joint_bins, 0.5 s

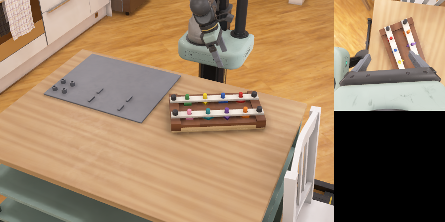R joints 22 15 47 113 15 53 -88, 425 227 225, -9 39 -91, 98 22 -1, 110. Torso joints 480. Camera 1871 694 1098, -72 -35 -60, -43 90 -1

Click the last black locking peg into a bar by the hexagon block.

130 126 128 130 128 128 127 255 128
